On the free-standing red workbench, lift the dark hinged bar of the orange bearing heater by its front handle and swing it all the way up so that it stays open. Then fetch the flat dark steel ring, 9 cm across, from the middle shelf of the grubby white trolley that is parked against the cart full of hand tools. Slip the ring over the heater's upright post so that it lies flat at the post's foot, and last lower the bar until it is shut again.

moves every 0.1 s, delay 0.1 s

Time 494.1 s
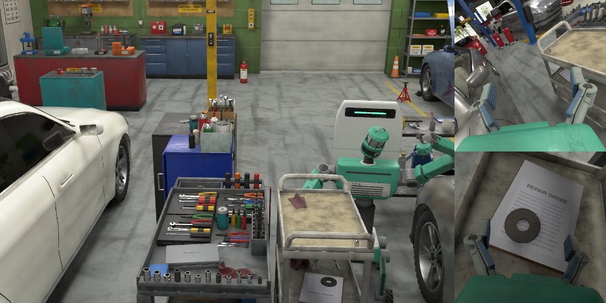C520 R635891855495571430400500506116e610853973 L759740891448526419420519557116e855763970

hold
hold
hold
hold
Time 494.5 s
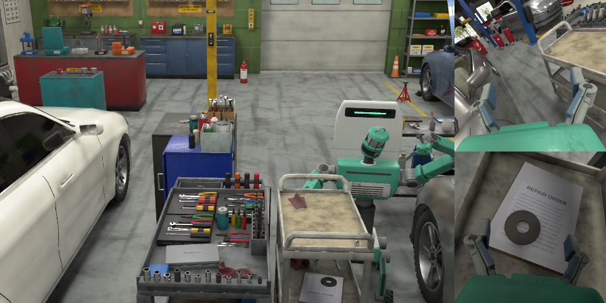C520 R635890855495571430400500506116e610853973 L759740891448526419420519557116e855763970

hold
R502506497500500500487
R504513492
R506519490500499500500
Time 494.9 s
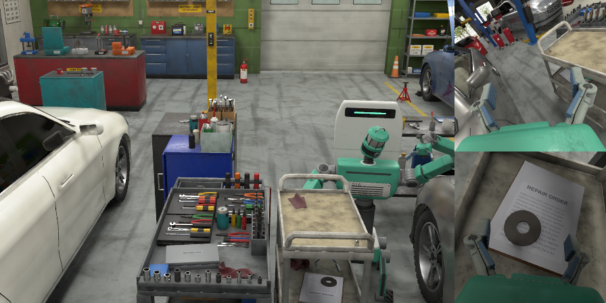C520 R636894853495571430400500506116e612853972 L759740892448526419420519557116e855763970

R506520489
R505518491
R503514494
R502510497
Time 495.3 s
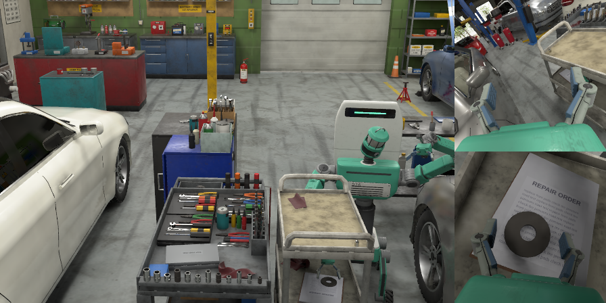C520 R638902849496571430400500506103e618855969 L759740891448526419420519557116e855763970

R502509499
R501505500
hold
R500500501500500500490
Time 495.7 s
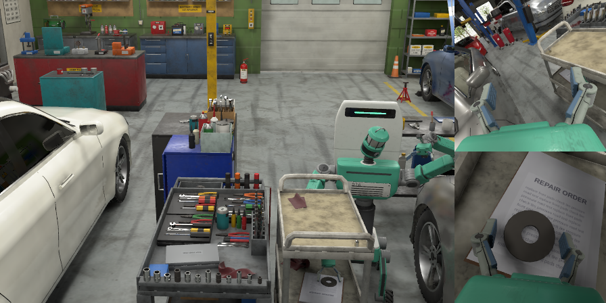C520 R639904848496571429400500505103e620856968 L759740892448526419420519557116e855763970

R500500501500500500490
R500500501500500500490
hold
R499502500500500500460
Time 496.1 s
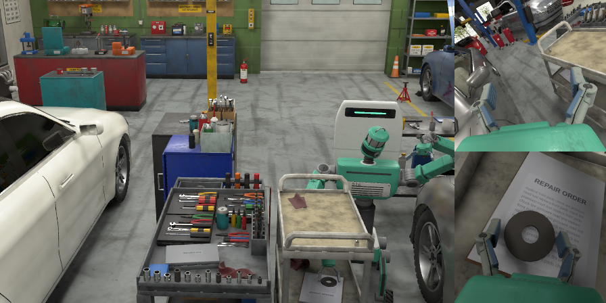C520 R639904848496571429400500505093e619856968 L759740892448526419420519557116e855763970

R499502500500500500460
R499503501501500500460
R499504501501500500490
R499504502500500500490
